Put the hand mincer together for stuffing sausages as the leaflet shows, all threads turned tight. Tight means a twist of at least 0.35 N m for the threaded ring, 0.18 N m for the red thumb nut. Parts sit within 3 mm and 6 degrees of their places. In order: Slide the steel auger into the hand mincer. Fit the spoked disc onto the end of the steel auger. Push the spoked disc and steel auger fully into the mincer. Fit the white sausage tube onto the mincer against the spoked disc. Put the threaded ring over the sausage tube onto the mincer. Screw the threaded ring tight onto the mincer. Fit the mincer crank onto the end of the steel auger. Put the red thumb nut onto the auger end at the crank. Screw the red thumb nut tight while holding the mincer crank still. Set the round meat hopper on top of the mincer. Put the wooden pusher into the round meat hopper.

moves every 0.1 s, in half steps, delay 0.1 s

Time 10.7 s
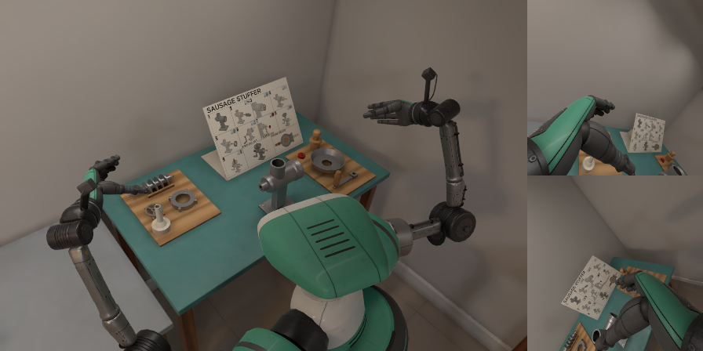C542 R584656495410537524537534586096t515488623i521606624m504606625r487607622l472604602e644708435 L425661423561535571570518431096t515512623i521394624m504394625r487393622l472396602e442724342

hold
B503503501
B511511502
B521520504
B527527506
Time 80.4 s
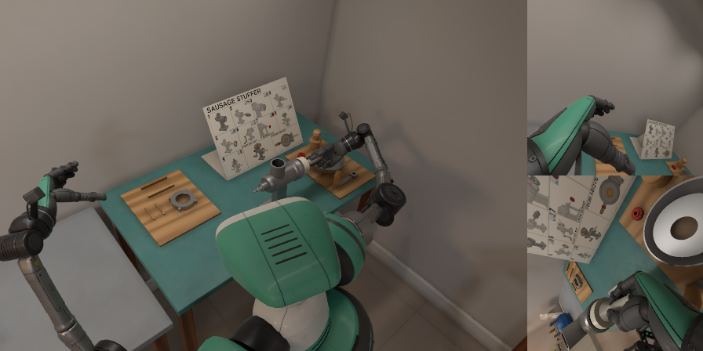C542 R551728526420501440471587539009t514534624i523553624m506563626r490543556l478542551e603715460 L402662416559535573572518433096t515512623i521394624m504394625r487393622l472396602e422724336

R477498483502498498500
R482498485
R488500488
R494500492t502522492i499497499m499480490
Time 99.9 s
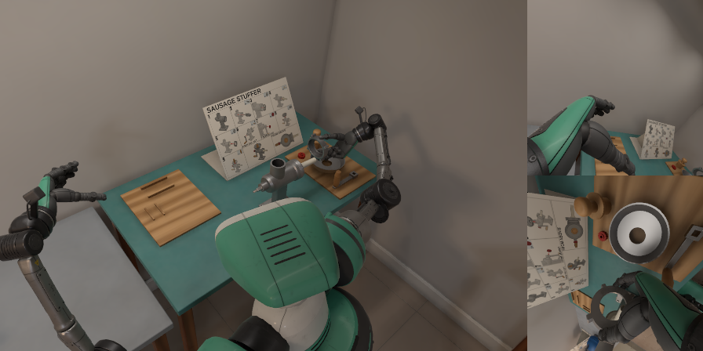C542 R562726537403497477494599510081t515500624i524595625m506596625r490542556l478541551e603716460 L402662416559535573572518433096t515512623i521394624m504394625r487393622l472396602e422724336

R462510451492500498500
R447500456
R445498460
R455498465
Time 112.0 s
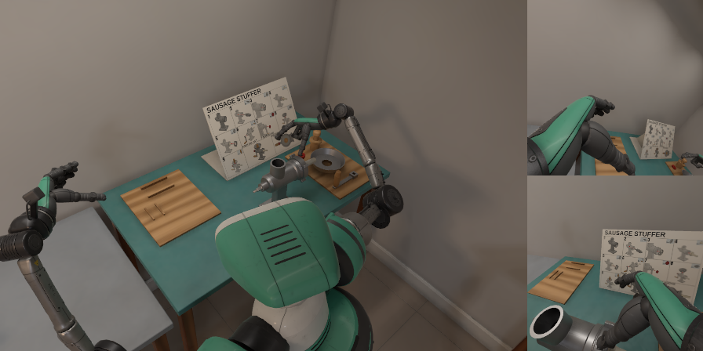C542 R535714522450577460437500578096t514489623i524606624m506607625r491540566l478539560e605722455 L402661416559535573572518433096t515512623i521394624m504394625r487393622l472396602e422723336

R519560475e517534463
R494534504
R479486525
R469462539t499505502
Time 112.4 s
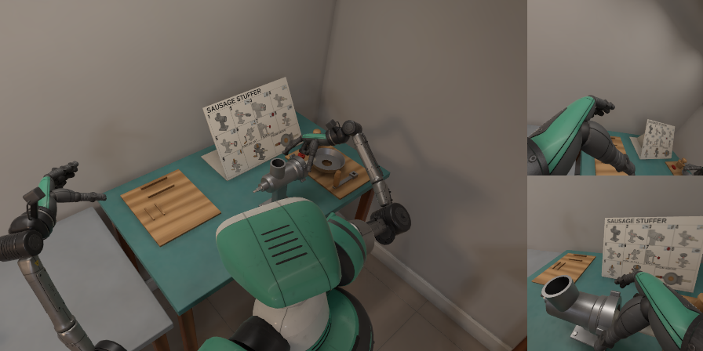C542 R538722518450576459437501578096t516482621i524606624m506607625r491540566l478539560e607724453 L402661416559535573572518433096t515512623i521394624m504394625r487393622l472396602e422724336

R460466549t499507502
R456484555t498506502
R456504555t499505501
R465504541t499504501
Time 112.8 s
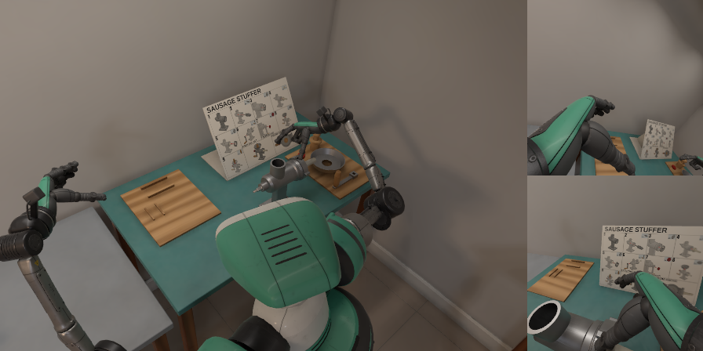C542 R529716529451576458436501577096t515486622i524606624m506607625r491540566l478539560e600715462 L402661416559535573572518433096t515512623i521394624m504394625r487393622l472396602e422724336

R483484521
R510470488t499503501
R542472449t500499500
R562496426
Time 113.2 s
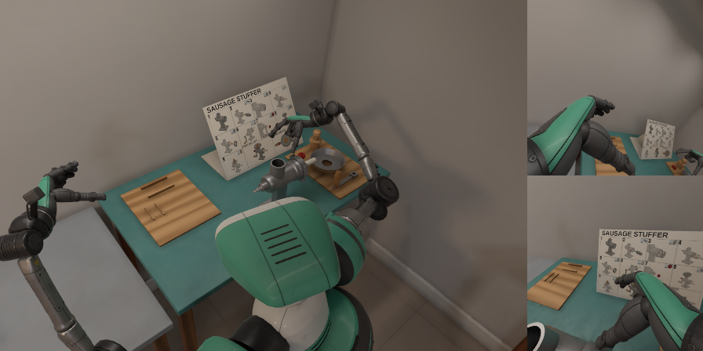C542 R528713530451576459437501577096t515490624i524606624m506607625r491540566l478539560e601715462 L402662416559535573572518433096t515512623i521394624m504394625r487393622l472396602e422724336

R562528424t500498499
R544550445
R519558475
R494534504
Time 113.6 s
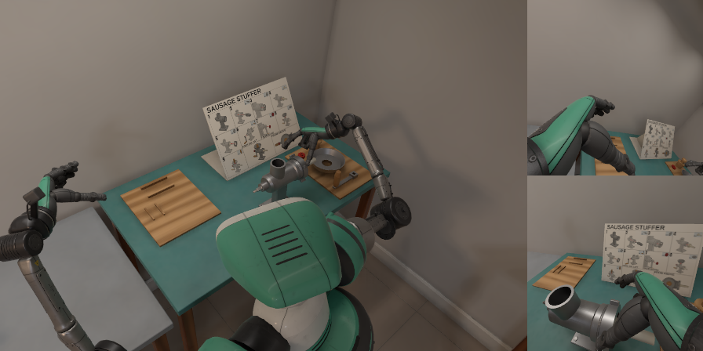C542 R539720517450577460437500578096t515489623i524606624m506607625r491540566l478539560e609724450 L402661416559535573572518433096t515512623i521394624m504394625r487393622l472396602e422724336

R479486525
R467460539
R458466549t499503501e468462551
R456486553e464468549
